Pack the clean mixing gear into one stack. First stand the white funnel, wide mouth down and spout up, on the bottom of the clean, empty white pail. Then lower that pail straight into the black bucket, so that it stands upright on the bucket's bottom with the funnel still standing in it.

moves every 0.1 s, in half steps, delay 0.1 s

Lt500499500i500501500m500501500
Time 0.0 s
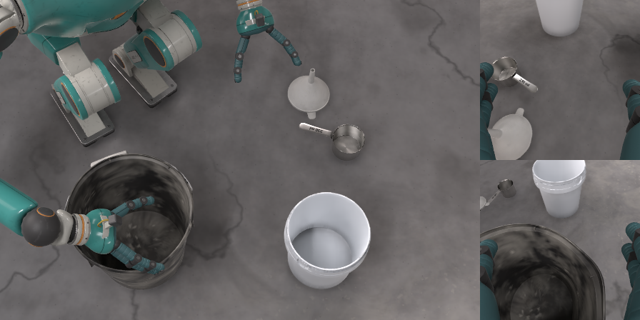C565 R460874385582555515515505401126t500425646i512574647m488574647e354847422 L521897499527557422404507472126t500575645i512426647m488426647e485816598

R495500494500504500500 L504500505501498502500t500491500i500509500m500509500
R489500483500508500500 L508500509504494505500t500488500i500512500m500512500
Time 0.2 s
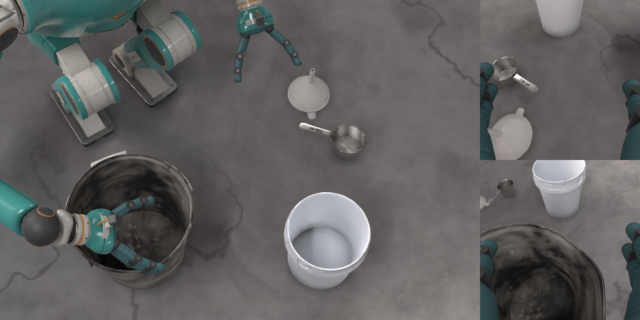C565 R460874385582555515515505401126t500425646i512574647m488574647e354847421 L521897499527557422404507472126t500574646i512427647m488427647e485816598

R479500471500514503500 L517502517508490506500t500489500i500511500m500511500
R469502456498522504500 L524504526512484508500t500492500i500511500m500511500
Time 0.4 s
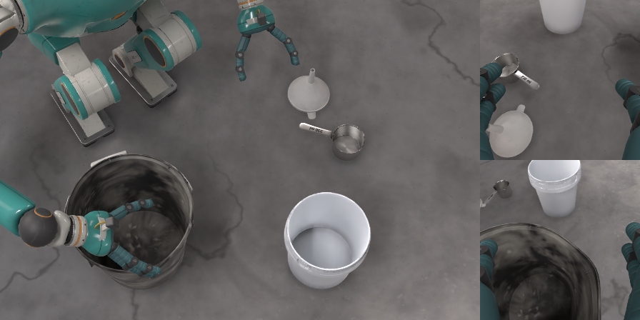C565 R459874382582556512511505401126t500425646i512574647m488574647e353847422 L522897500528559424405505470112t500565646i512436647m488436647e485815599

R458502444498528504500 L531504534515480511500t500493500i500511500m500511500
R455502439501532504500 L535504539516478513500t500494500i500511500m500511500
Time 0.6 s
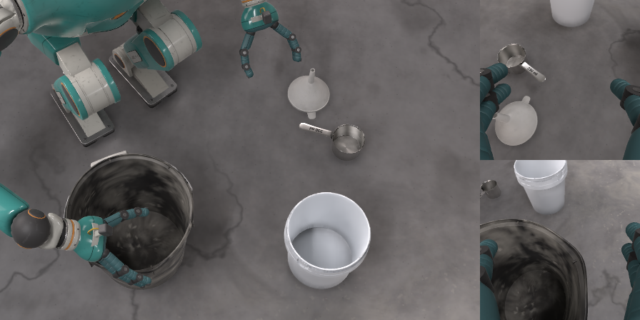C565 R455874377582557504502504400126t500425646i512574647m488574647e351846423 L525898504530564429407504464102t500561646i512442647m488442647e485814599

R452502436499534506500 L537504539517478514500t500494500i500511500m500511500
R454502435499534506500 L537504539517476514500t500494500i500511500m500511500
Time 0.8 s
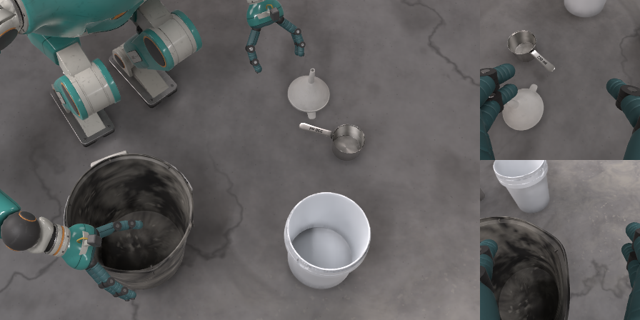C565 R450874370581559494489504401126t500425646i512574647m488574647e349845424 L530898508533569436410502456091t500557646i512448647m488448647e486813600

R454502435499532506500 L537510539517476514500t500493500i500511500m500511500
R454500435498532504500 L536514538517476514500t500492500i500511500m500511500
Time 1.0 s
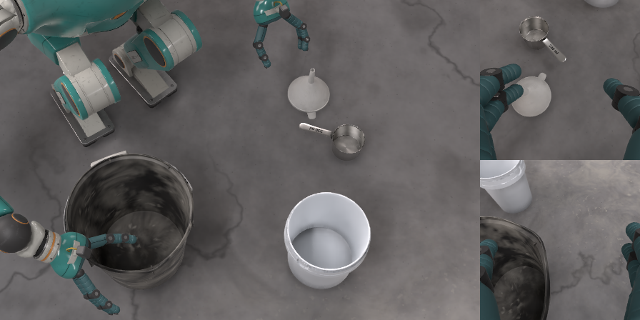C565 R445874362578560484477504403126t500425646i512574647m488574647e348845425 L534899513534575443414500448081t500553646i512455647m488455647e487812600

R454502435498534504500 L535524533519476513500t500491500i500512500m500512500e525510495
R454502435499534506500 L534534529519476513500t500491500i500512500m500512500e525522490
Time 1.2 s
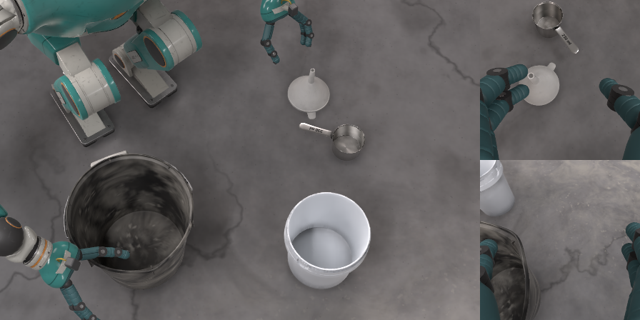C565 R439874355575561474465503406126t500425646i512574647m488574647e347844426 L538901517534580451419499441070t500549646i512461647m488461647e489812600

R458502436499532506500 L532548523517478514500t500491500i500505500m500505500
R459502441498530504500 L527560517516480513500t500491500i500505500m500505500
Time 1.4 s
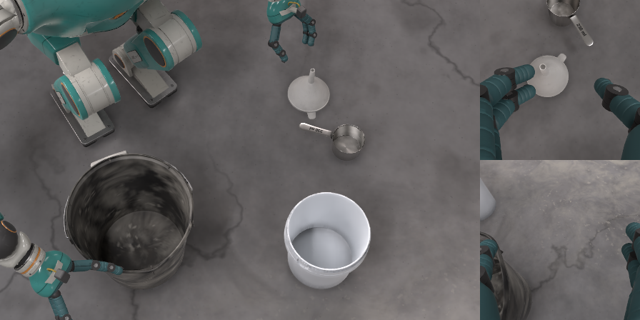C565 R434875348570563465454502411126t500425646i512574647m488574647e348845426 L541906520534585460425499434058t500543646i512468647m488468647e492814599

R469500453498524504500 L519558508510486510500t500489500
R476500465500518503500 L510546502507490505500t500499499
